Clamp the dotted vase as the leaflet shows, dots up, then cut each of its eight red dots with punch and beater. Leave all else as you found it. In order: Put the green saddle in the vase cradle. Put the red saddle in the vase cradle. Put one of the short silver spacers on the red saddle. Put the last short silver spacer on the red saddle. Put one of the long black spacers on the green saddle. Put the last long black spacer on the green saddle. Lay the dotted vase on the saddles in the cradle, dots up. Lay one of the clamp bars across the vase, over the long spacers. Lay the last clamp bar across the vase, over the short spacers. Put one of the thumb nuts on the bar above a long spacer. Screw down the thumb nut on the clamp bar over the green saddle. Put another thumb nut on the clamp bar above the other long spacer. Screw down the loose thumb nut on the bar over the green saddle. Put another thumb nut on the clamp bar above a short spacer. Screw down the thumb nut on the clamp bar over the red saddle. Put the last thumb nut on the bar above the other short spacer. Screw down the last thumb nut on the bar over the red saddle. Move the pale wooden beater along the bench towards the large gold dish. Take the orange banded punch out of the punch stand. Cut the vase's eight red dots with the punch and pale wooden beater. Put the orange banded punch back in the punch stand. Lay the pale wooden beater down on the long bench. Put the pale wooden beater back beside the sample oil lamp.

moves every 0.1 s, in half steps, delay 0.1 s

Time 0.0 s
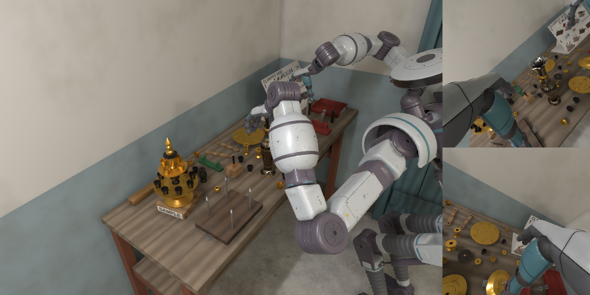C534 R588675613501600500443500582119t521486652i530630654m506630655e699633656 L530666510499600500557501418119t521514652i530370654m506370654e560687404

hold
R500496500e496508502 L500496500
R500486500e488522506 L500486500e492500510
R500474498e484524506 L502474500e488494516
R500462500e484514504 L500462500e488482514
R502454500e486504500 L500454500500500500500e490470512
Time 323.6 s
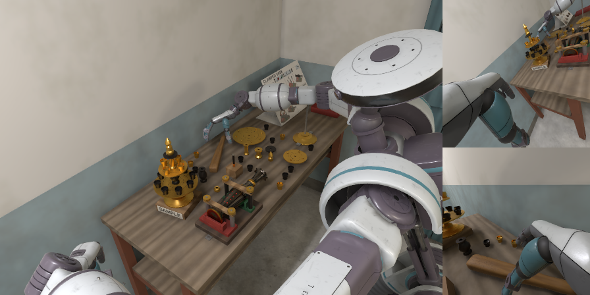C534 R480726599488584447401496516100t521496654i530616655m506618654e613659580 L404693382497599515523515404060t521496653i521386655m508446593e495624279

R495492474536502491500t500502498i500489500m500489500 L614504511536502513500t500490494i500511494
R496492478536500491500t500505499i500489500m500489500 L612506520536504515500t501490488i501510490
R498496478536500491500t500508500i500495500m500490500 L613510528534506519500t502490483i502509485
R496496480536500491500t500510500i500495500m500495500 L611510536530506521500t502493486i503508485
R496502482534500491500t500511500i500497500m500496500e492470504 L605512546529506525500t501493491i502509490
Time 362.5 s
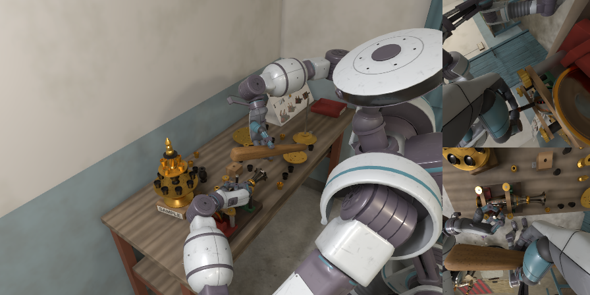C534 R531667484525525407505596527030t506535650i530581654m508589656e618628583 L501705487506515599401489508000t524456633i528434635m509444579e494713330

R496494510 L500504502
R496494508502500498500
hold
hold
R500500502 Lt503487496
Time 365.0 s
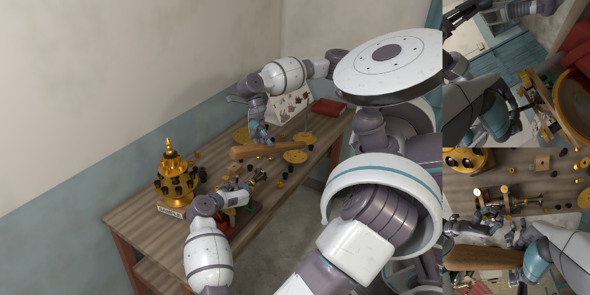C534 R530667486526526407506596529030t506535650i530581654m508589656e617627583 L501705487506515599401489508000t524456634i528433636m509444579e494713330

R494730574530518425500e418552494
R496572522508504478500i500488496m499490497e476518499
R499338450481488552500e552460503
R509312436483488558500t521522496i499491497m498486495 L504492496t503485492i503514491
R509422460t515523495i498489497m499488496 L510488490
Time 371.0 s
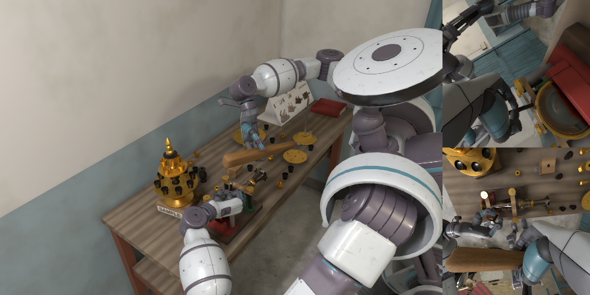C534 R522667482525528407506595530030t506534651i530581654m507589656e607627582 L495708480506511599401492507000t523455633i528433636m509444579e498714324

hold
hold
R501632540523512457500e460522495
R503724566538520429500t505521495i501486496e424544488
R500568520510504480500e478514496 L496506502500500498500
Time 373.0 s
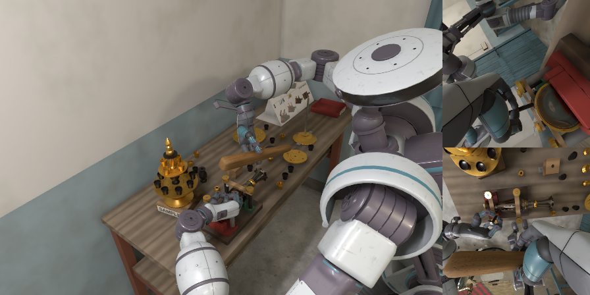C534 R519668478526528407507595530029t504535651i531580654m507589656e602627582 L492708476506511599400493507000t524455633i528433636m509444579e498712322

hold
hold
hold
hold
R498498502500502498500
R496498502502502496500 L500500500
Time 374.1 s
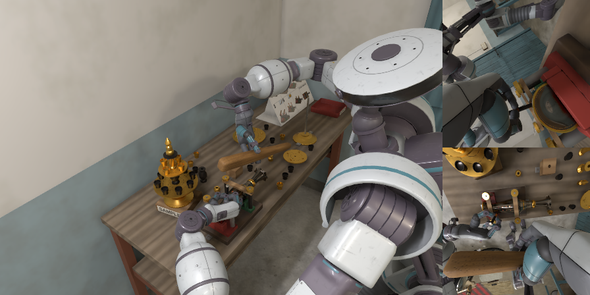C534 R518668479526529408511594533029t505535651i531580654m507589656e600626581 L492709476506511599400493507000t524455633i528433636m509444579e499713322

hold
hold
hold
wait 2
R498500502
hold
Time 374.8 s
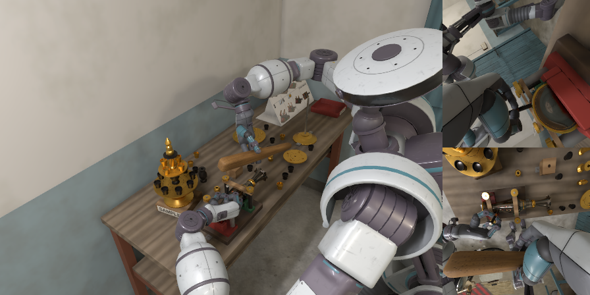C534 R518668479526529408510594533029t505535651i531580654m507589656e600626581 L492709476506511599400493507000t524455633i528433636m509444579e499713322

hold
hold
R501630546525512457500e458520491
R504720576540518431500e426540484
R500568522510504480500e478512494
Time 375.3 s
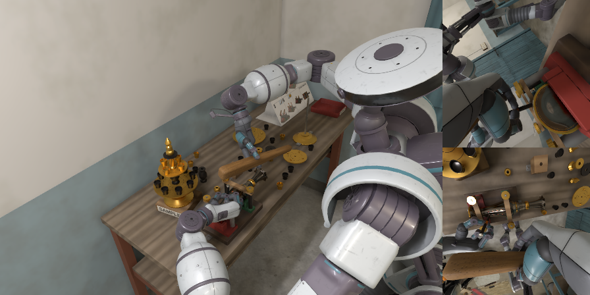C534 R518677482526533409521590538029t504535650i531579654m507589656e597627581 L492709476506511599401493507000t524456633i528433636m509444579e499712322

R491344452473488547500e546466509
R487316454469488547500t510519496i499491497m499486496e538460507 L504492496
R480420496478496510500 L508488494500500498500
R459488529482502486500 L490488504492500490500
R449500541482502480500 L476492517486502482500e472484517
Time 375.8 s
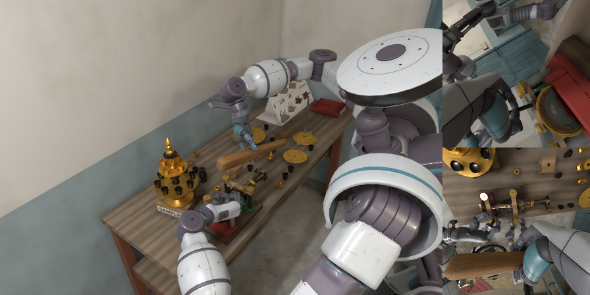C534 R515667482527524407517594529029t504535650i531580654m507589656e597626581 L493707475506512599400494507000t525456633i528434636m509444579e499713322

R453500539484502480500 L476496519484502478500
R463496531486502482500 L484494512484502478500
R467492527486502484500 L486494510484504478500
R465494529486502482500 L484496512484504480500
R459498533486502482500e464510489 L480502516484502478500
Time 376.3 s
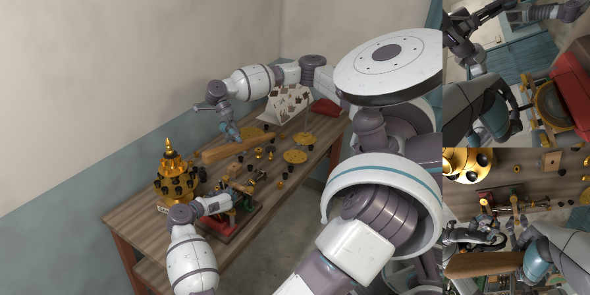C534 R503665491527505404533593515029t504535650i531580654m507589656e589630579 L487707479512525596402515509000t525456633i528434636m509444579e492710328

R461498533486500482500e462508487 L480506518484500480500
R476498519e478506492 L488504510490500488500
R494498504496500496500e490502496
L504500496500500500500
L502496498
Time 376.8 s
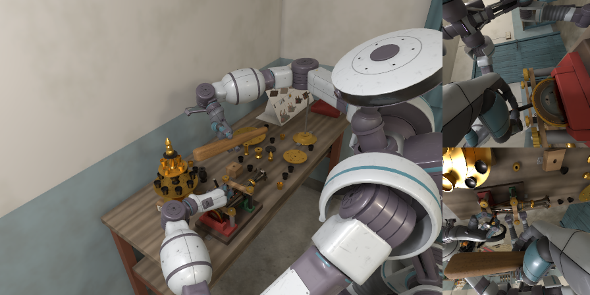C534 R497665497527494404543590507029t504535650i531580654m507589656e582632576 L484708482516532593404527507000t525456633i528434636m509444579e489709334

hold
Lt503487495i503516488
L498502502
R500500500 L498502502
hold
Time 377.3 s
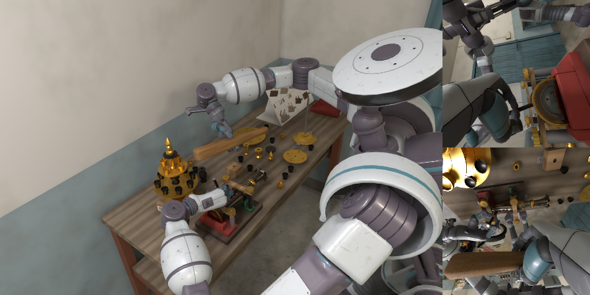C534 R497665497527495404543590507029t504535650i531580654m507589656e582632576 L484708482516532593404527507000t525456633i528434636m509444579e489708334

hold
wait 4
L502502500
L502506500
L502506500
L502506500
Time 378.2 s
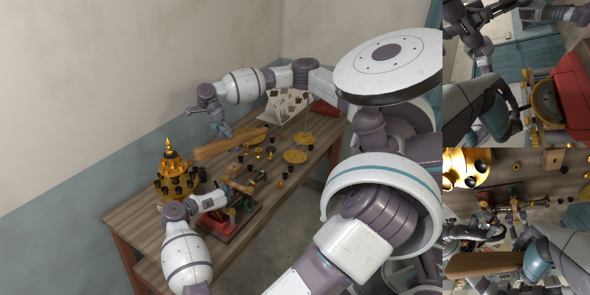C534 R497665497527495404543590507029t504535650i531580654m507589656e582632576 L484709482516532593404527507000t525456633i528434636m509444579e489709334

L502504498
L502506498
L500500500
hold
hold
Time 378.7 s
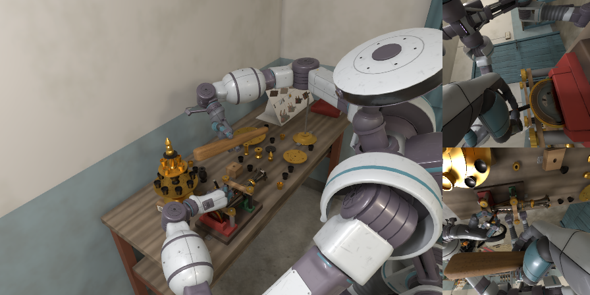C534 R497665497527495404543590507029t504535650i531580654m507589656e582632576 L484709482516532593404527507000t525456633i528434636m509444579e490709334

hold
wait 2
R500500502 L500496500
R498500506 L500494500
R496500508502500502500 L500494500
R496500506 L502498500
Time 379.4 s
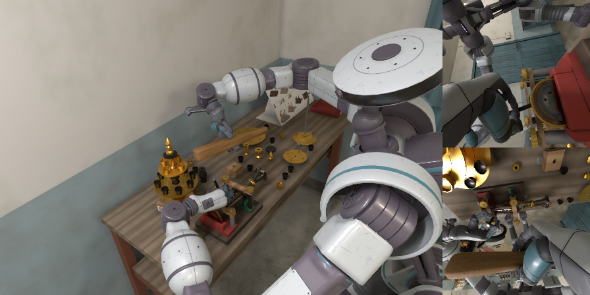C534 R497665497527495404543590507029t504535650i531580654m507589656e582632576 L484709482516532593404527507000t525456633i528434636m509444579e489709334

hold
L502504498
R502498500 L502506498
L502506500
hold
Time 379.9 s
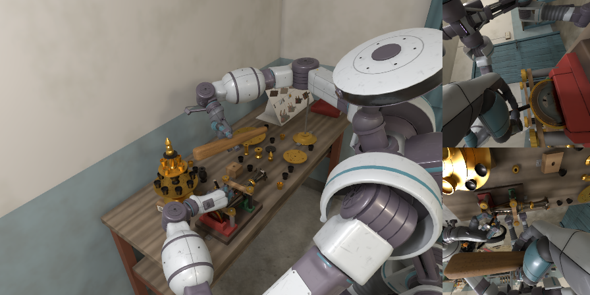C534 R496665498527496404542590508029t504535650i531580654m507589656e582632576 L484709482516532593404527507000t525456633i528434636m509444579e490709334

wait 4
R502498500
hold
R500496500
hold
hold
R542634495525492459500e472526489
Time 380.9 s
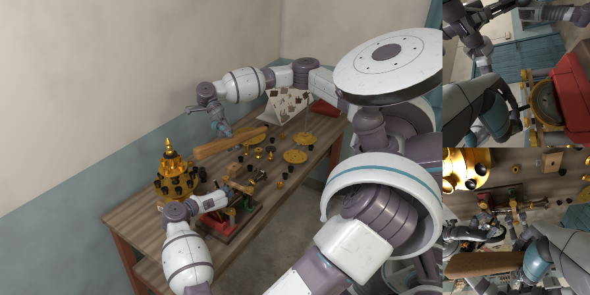C534 R496665498527496404542590508029t504535650i531580654m507589656e582632576 L485709482516532593404527507000t525456633i528434636m509444579e490709334

R572722494544486431500e445548477
R520568498512494480500e486518494
R446338505471508549500e530462513
R444304505471510555500e532448513 L504494500
R480394500e510472504 L504486498
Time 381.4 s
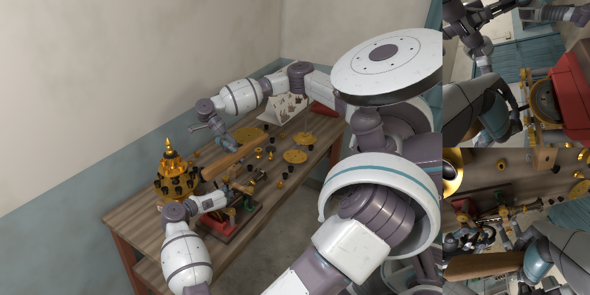C534 R498675498529498404551585514029t504535650i531580654m507588656e580634576 L484710483516532593404527507000t525456633i528434636m509444579e490709334

R488454500496502504500e494486498 L492472500
R484466502 L482458498
R490480502498500500500 L484454480t501487495
L489460460
L493468456e497480466
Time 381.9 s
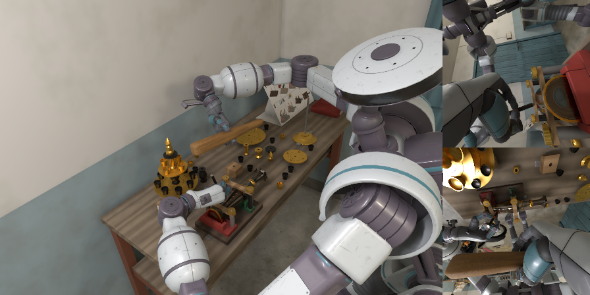C534 R494658499527496404542590508028t503535650i531580654m507588656e580629576 L482702481516532593404527507000t525456634i528434636m509444579e488707333

L495480466e497484472
L496492484
hold
L500500500
hold
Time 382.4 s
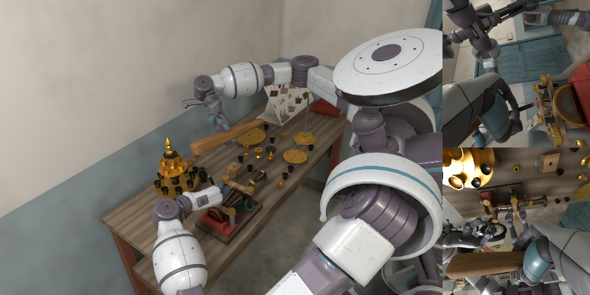C534 R494658498527496404542590508028t503535650i531580654m507588656e580629576 L481697474516532593404527507000t525456634i528434636m509444579e487703327

hold
hold
L502500500
L504500498
hold
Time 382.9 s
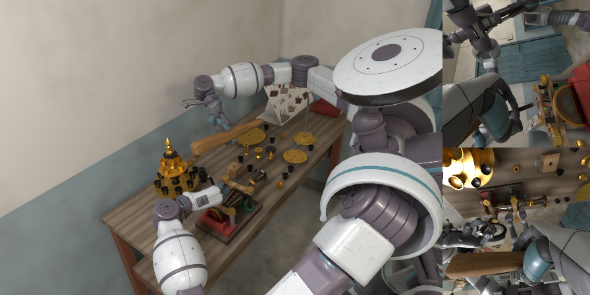C534 R494658498527496404542590508028t503535650i531580654m507588656e580629576 L481697474516532593404527507000t525456634i528434636m509444579e487703327

R500498498
hold
hold
R496506516504496506500 L498474504
R491514534510494514500 L498444510500500498500
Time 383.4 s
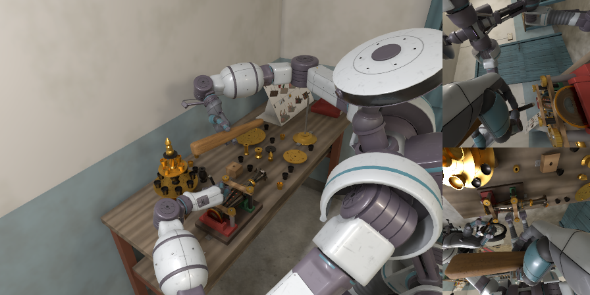C534 R494658498527496404542590508028t503535650i531580654m507588656e580629576 L481697473516532593404527507000t525456634i528434636m509444579e488703327

R483524552514492522500 L496418522498500498500e467470525
R481536564519490526500 L495408532496500498500e459464537
R482542570521488528500 L497400542496500498500e455462549
R480546574523486530500 L501400550498500496500e455464555
R482548576523486530500 L505400556498498496500e455460559
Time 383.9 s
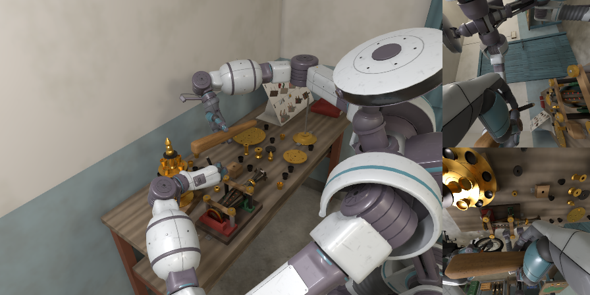C534 R491665510533512406526594521028t503535650i531580654m507588656e580628575 L480679478516534593404528507000t525456634i528434636m509444579e479696334

R482548576523488530500 L507402558496496496500e457458561
R484546576523488530500 L511404560496494498500e459454563
R486548578523488530500 L515406562496494498500e461450563
R488548578523488530500 L517406564494492498500e463444563
R488548578521488532500 L521410564494492498500e465440565
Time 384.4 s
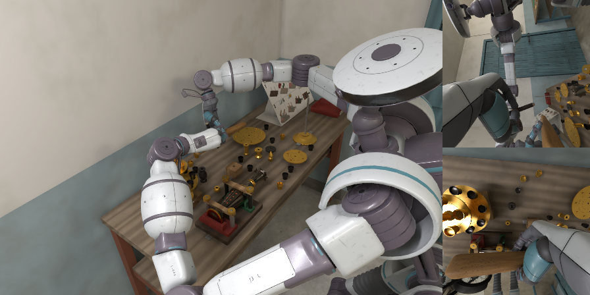C534 R486680533538541417495591542028t503535650i531580654m507588656e582629576 L483651495515537592405531502000t525456634i528434636m509444579e468684351

R488550576521486532500 L525410565494490498500e467434563
R490550576523486530500 L529412565494490500500e469428563
R492550576523488530500 L531412567494488500500e471420563
R494550576523488532500 L533416567494488500500e475416561
R496554574523488532500 L536418569492486502500
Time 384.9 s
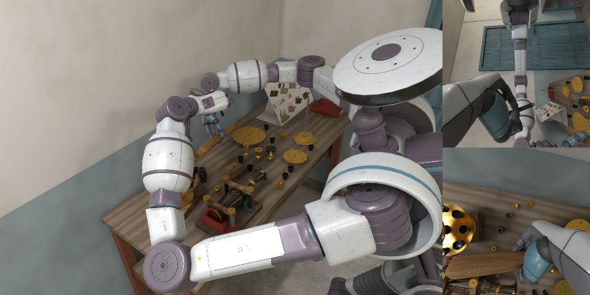C534 R482694554534564431466576555028t503535650i531580654m507588656e589631579 L489628513507543590406533492000t525456634i528434636m509444579e459665369

R496554572523488532500 L540418569492484502500
R496554572521488532500e544516509 L544420571492480502500e489390558
R498554570521488532500e546516509 L544422573492478504500e495378556
R499556568521486532500e548520507 L548424573492476504500e503366556
R501560564521486532500 L552430575490474506500e515358560
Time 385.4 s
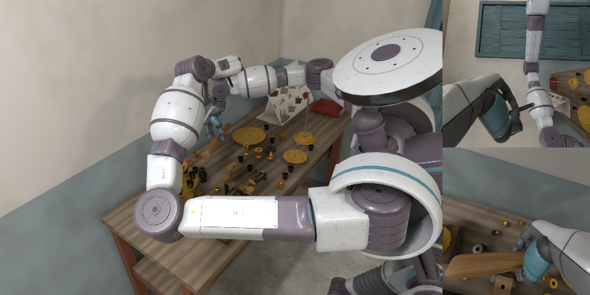C534 R480708572522582447443555561028t503535650i531580654m507588656e600636581 L498609530495550587407530477000t525456634i528434636m509444579e456637385

R503560562521488532500 L552438579488470508500e527348561
R505560558521488530500 L550450579488466508500e539344557
R505558550521488530500 L544472569488464510500
R505554538519490526500 L535494559490464512500
R502548520510494518500 L523526548490464512500
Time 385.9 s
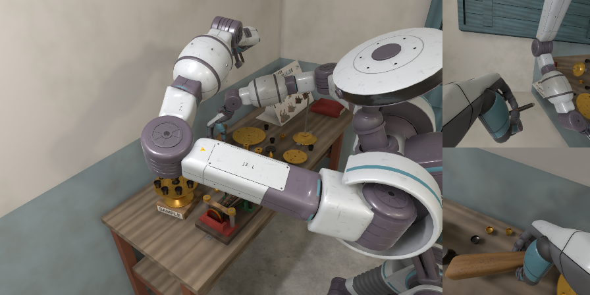C534 R479726590503594466423524560028t503535650i531580654m507588656e611643582 L511593552468558575416520449000t524456634i528434636m509444579e464599401

R500536508504498510500 L509552538492464512500
R498518502 L495580526494464512500
L484600516494468512500
L480610506496474510500e503524530
L476612501496478508500e497534524
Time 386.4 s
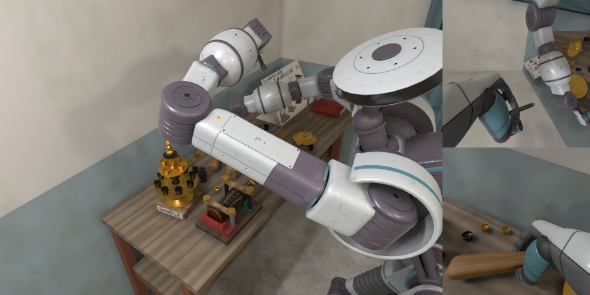C534 R479735593496596471420514558028t503535650i531580654m507588656e614647582 L512608561441559556435507424000t524456634i528434636m509444579e472587413

L476612497498482506500e490548520
L476610495498486506500e488552516
L476612493498488506500e486558514
R500498500 L476608493498488504500e488560512
L478610492498490504500e486568510
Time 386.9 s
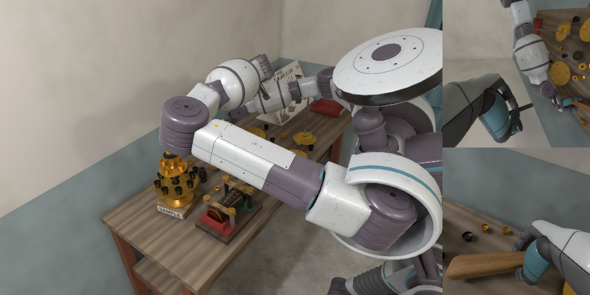C534 R479735593496596471420514559028t503535650i531580654m507588656e614647582 L505638560430556545448502415000t524456634i528434636m509444579e470599418

L478608492500492504500e488568508
L480610492500494504500e490572508
L482608492500494502500e492572506
L484612492500496502500e494576506
L486610492500496502500e494576502
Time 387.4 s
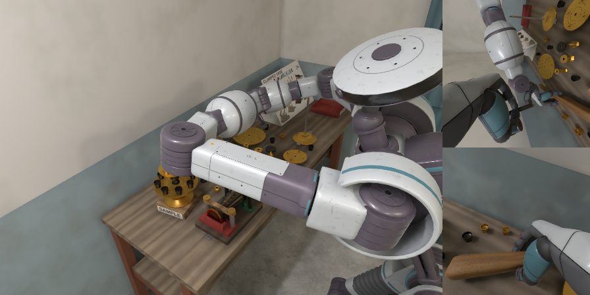C534 R479735593496596471420514559028t503535650i531580654m507588656e614647582 L500664558426554539454501411000t524456634i528434636m509444579e467618420

L488612492e496578500
L488610494500498502500e500578502
L490610496500498502500e504578502
L494610496e506578502
L496602496e508572502
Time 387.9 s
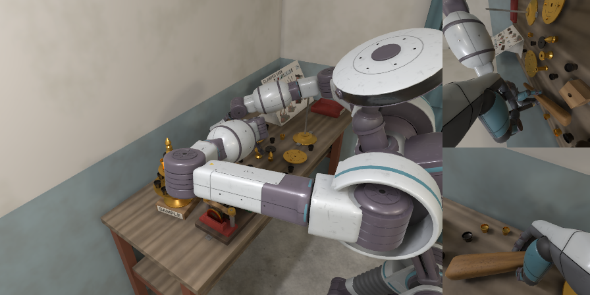C534 R480735593496596471420514559028t503535650i531580654m507588656e614647582 L495697557424553537457500410000t524456634i528434636m509444579e466639420

L498592498500498500500e510566502
L500570498e510550502
L502548498
L502526498
hold
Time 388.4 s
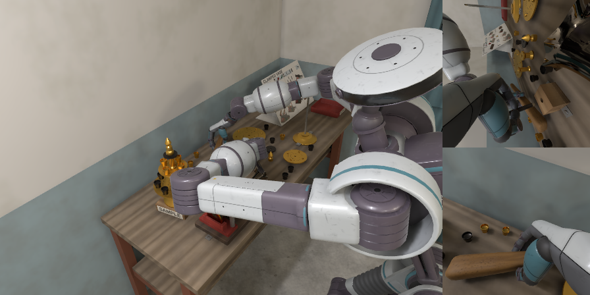C534 R479735593496596471420514559028t503535650i531580654m507588656e614647582 L495718556423553536458500409000t524456634i528434636m509444579e468654420

hold
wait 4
R500498502 L498498500
hold
hold
hold
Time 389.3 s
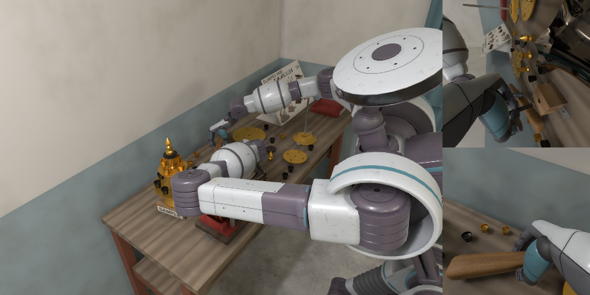C534 R479735593496596471420514559028t503535650i531580654m507588656e614647582 L494719556423553536458500409000t524456634i528434636m509444579e468655420

L506510502498502502500
L510518502
L510522502
L506518500
L504516498
L502514498
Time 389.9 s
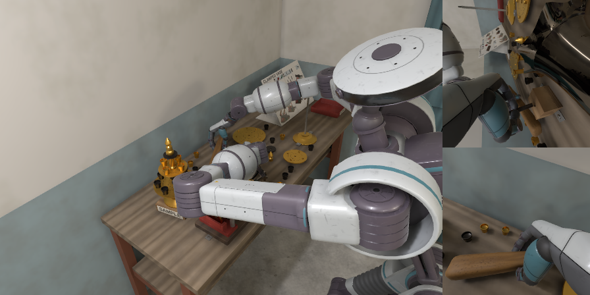C534 R479735593496596471420514559028t503535650i531580654m507588656e614647582 L496723557423553536457498410000t524456634i528434636m509444579e470658421

hold
hold
L502510496
L502510496
L502508496
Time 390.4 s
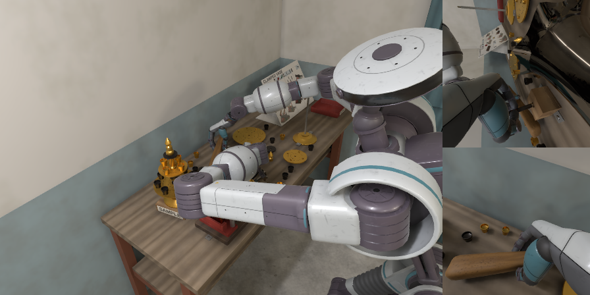C534 R480735593496596471420514559028t503535650i531580654m507588656e614647582 L496724557423553536457499410000t522456633i528433636m509444579e470658421

L502500498e498492502
Ri499488496m500490497 L502492498e498486502
L500484498
L500478500
L500486500
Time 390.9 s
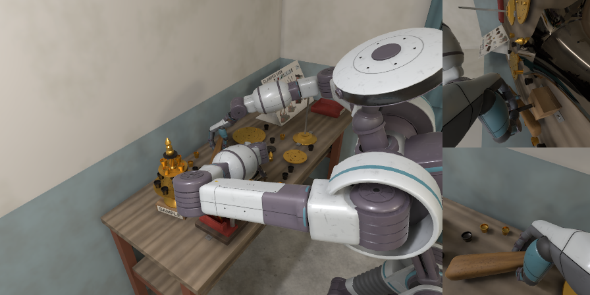C534 R479735594496596471420514559028t503535650i531579653m507588656e614647582 L497722556423553536457498410000t523456634i528434636m509444579e469656421

hold
hold
L496506500502498500500
L494512500504498500500
L496516500
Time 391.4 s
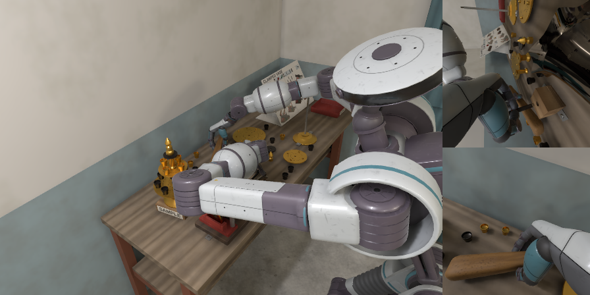C534 R479735593496596471420514559028t503535650i531579653m507588656e614647582 L496721557423553536457499410000t523456634i528434636m509444579e469656421

L500514500
L504516498
L504514498
L502508500
hold
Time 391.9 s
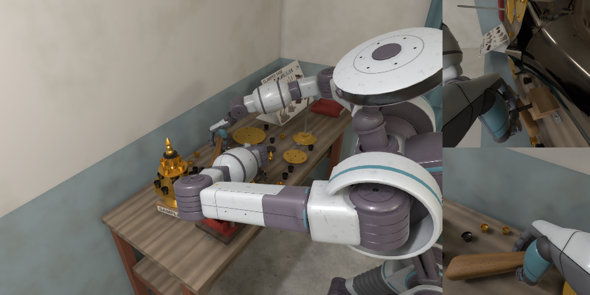C534 R479735593496596471420514559028t503535650i531579653m507588656e614647582 L496725556423553536458500409000t523456634i528434636m509444579e470660420

hold
hold
L508508496498500494500t503490497i503515489e498494502
L514516492494500486500t503492497i503513490
L516518490494500486500t503493498i503512491
L514514492494500488500t502493497i503511492
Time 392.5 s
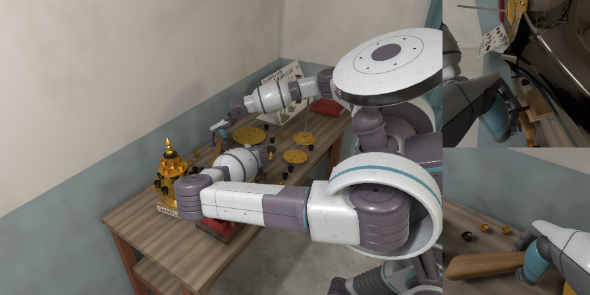C534 R479735593496596471420514559028t503535650i531579653m507588656e614647582 L497727556425557535457500410000t523456634i528434636m509444579e470660421

L510508494496500492500i502510492
L504502498i502510493
L496502500t500493497
L490504504i502509494
L492512502
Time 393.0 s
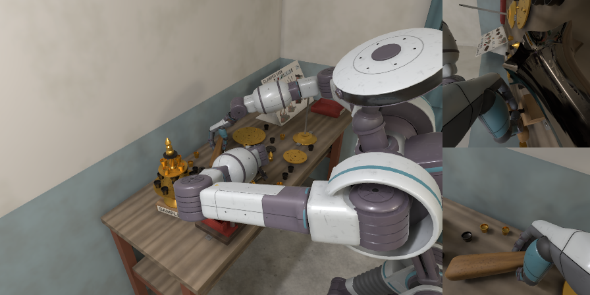C534 R479735593496596471420514559028t503535650i531579653m507588656e614647582 L499730555429562534458500409000t525458635i528434635m509444579e470660420

L500520500
L502514498
L500504498
hold
Li502508495
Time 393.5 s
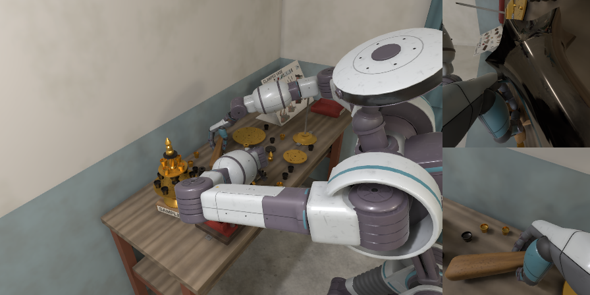C534 R479735593496596471420514559028t503535650i531579653m507588656e614647582 L498733555429562533457500409000t525458635i528434635m509444579e470662420

hold
R498506502494500500500
R498516504488500502500
R498524504488500502500
R500526502
